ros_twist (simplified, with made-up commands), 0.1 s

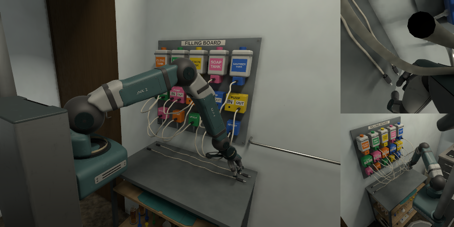R 598 -365 56, -5 -39 -92, 100 -10 -2, 5, tips 17 33 107, 18 62 107, 6 43 74. Base. Camera -251 -489 591, 82 50 -28, 53 -85 3

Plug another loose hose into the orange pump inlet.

twist: {linear: {x: 0.125, y: -0.004, z: -0.057}, angular: {x: -0.08, y: 0.00, z: 0.08}}
gripper: {position: 0.005}
thumb: {thumb_x: 0.000, thumb_y: 0.000, thumb_z: 0.000}
index: {index_x: 0.000, index_y: 0.000, index_z: 0.000}
middle: {middle_x: 0.000, middle_y: 0.000, middle_z: 0.000}
cmd_vel: {linear: {x: 0.000, y: 0.000}, angular: {z: 0.00}}
